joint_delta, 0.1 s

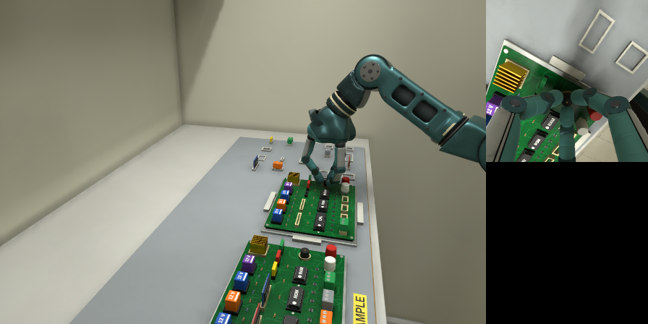R joints 40 4 115 16 -82 158, 382 -214 44, 0 0 -100, -97 25 0, 13, tips 0 -15 152, 13 7 152, -13 8 152. Torso joints 711. Base. Camera 560 524 388, 1 -92 -38, -100 -1 0

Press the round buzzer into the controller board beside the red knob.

R500500500500500500503t500499500i501501500m498501500 B500500500
